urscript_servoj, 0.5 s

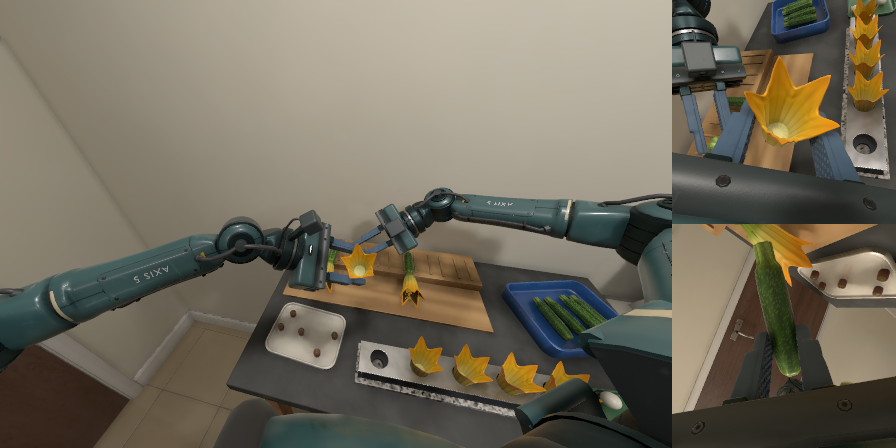R joints 84 68 -100 96 -32 50 58, 471 -208 163, 12 85 -51, -83 -19 -52, 22. L joints 75 21 -83 104 -78 36 -59, 372 -156 224, -12 -88 -46, -82 35 -46, 45. Torso joints 456. Base. Head -18 37. Camera 112 -27 538, 76 -25 -60, -31 -95 0
servoj([1.4590, 1.1842, -1.7485, 1.6814, -0.5540, 0.8713, 1.0070]) # right
rq_move(203) # right
servoj([1.3104, 0.3640, -1.4460, 1.8227, -1.3689, 0.6247, -1.0278]) # left
rq_move(150) # left
set_torso([0.456])
set_base([0.000, 0.000, 0.0000])
set_head([-0.3181, 0.6445])

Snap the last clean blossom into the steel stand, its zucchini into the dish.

servoj([1.5344, 1.4358, -1.7775, 1.7894, -0.8781, 1.0868, 0.9130]) # right
rq_move(216) # right
servoj([1.2505, 0.2116, -1.6038, 1.7695, -1.3170, 0.7121, -0.8222]) # left
rq_move(154) # left
set_base([0.000, 0.000, -0.0004])
